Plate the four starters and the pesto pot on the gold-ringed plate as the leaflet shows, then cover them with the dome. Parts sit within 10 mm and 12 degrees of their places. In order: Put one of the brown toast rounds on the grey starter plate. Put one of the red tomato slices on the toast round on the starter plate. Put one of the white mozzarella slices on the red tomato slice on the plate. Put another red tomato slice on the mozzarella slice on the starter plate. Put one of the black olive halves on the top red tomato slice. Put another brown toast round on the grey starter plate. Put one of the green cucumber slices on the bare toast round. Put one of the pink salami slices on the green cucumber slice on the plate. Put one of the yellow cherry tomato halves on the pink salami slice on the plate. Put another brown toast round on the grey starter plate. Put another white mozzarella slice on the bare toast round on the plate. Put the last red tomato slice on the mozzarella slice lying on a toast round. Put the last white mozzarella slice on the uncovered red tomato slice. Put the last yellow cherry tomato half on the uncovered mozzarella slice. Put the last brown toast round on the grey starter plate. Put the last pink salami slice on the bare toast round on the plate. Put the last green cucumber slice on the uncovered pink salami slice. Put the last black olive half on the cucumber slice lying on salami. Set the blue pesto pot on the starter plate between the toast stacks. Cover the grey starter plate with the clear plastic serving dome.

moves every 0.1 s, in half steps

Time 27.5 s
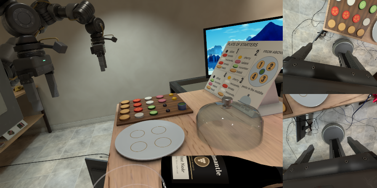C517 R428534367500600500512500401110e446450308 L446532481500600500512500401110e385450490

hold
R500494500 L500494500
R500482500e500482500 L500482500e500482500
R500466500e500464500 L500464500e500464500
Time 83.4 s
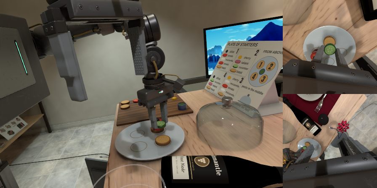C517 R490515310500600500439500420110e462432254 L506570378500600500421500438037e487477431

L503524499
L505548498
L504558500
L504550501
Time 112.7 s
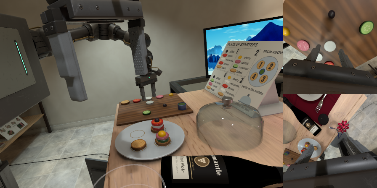C517 R490515310500600500439500420110e462432254 L500578470500600500421500438060e453480497

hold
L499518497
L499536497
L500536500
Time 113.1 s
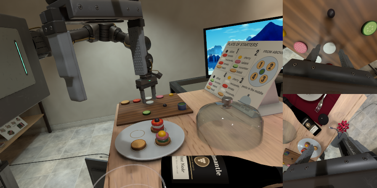C517 R489515310500600500439500420110e462432254 L500583470500600500421500438060e454482496

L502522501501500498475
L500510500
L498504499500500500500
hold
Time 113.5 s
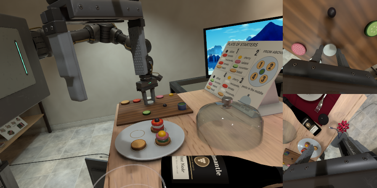C517 R489515310500600500439500420110e462432254 L500585470500600500421500438041e455484496

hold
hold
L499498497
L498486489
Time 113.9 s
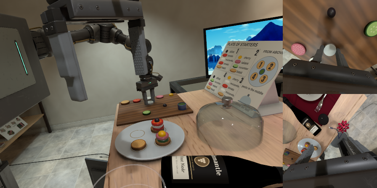C517 R490515310500600500439500420110e462432254 L500585470500600500421500438038e455484496

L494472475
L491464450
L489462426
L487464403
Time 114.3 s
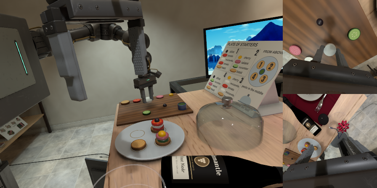C517 R489515310500600500439500420110e462432254 L498578458500600500421501438038e456480494

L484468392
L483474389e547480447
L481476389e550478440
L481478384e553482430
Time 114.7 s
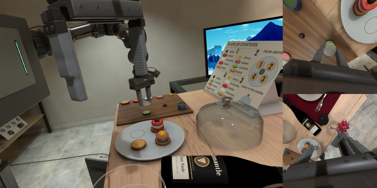C517 R490515310500600500439500420110e462432254 L495572435501600501421501438038e466476484

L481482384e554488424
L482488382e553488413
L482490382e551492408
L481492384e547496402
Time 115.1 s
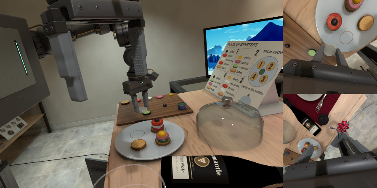C517 R490515310500600500439500420110e462432254 L491569411500600501421501438038e477474466

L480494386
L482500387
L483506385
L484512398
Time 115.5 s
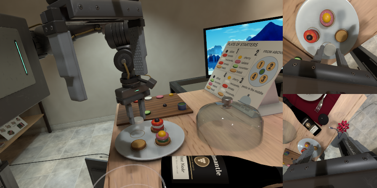C517 R490515310500600500439500420110e462432254 L487570387500600501421500438038e485475445

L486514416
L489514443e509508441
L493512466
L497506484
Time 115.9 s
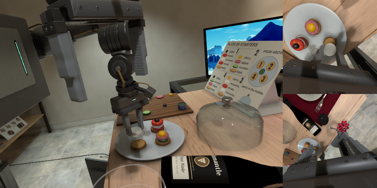C517 R490515310500600500439500420110e462432254 L485573376500600501421500438038e487477431

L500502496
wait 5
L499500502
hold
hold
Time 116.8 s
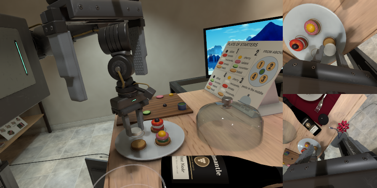C517 R490515310500600500439500420110e462432254 L485573376500600500421500438038e487477431

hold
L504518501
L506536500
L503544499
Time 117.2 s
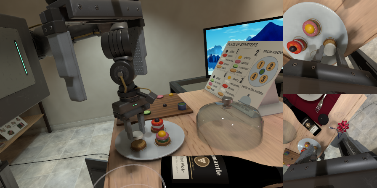C517 R489515310500600500439500420110e462432254 L486577376500600500421500438038e488480431

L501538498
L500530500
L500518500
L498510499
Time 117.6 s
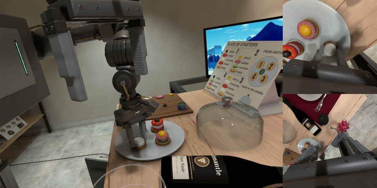C517 R490515310500600500439500420110e462432254 L486583376500600500421500438038e488486430

L498504499500500500513
hold
hold
hold
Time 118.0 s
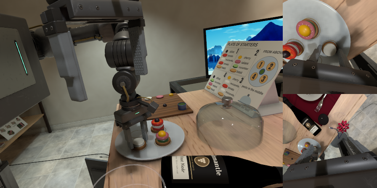C517 R490515310500600500439500420110e462432254 L486583376500600500421500438051e488486430

hold
hold
L500482506
L500464513
L498452533
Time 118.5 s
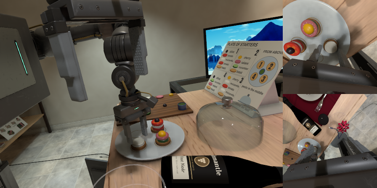C517 R490515310500600500439500420110e462432254 L486579378500600500421500438051e488483431

L498450559500500500504e487452564
L497456584
L497466601
L496478609
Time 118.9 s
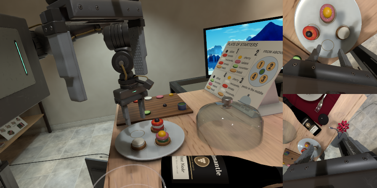C517 R490515310500600500439500420110e462432254 L485570396500600500421500438055e484476447

L495486611
L495494611e454492607
L495498611e447492602
L497502612
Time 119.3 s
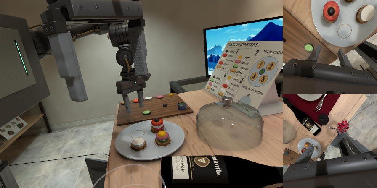C517 R490515310500600500439500420110e462432254 L484569416500600500421500438055e475474470

L496504609
L495508613
L495510611500500500500
L495512611e427514576
